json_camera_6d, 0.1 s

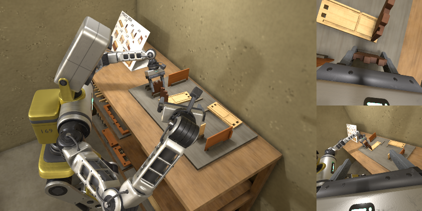R 72 -3 822, 4 -32 95, 98 19 2, 110. L 0 -105 1557, 21 93 30, -84 32 -43, 67. Base. Camera 1014, 5 -76 -65
{"right": {"position": [0.072, -0.003, 0.822], "rotation": [0.187, -0.928, -0.323, 0.981, 0.191, 0.018], "gripper": 0.110}, "left": {"position": [0.000, -0.105, 1.557], "rotation": [0.501, 0.162, -0.850, -0.841, 0.324, -0.434], "gripper": 0.067}, "base": [0.000, 0.000, 0.000]}

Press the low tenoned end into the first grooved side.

{"right": {"position": [0.072, -0.003, 0.822], "rotation": [0.187, -0.928, -0.323, 0.981, 0.191, 0.018], "gripper": 0.110}, "left": {"position": [0.000, -0.112, 1.551], "rotation": [0.501, 0.161, -0.850, -0.841, 0.324, -0.434], "gripper": 0.057}, "base": [0.000, 0.000, 0.000]}
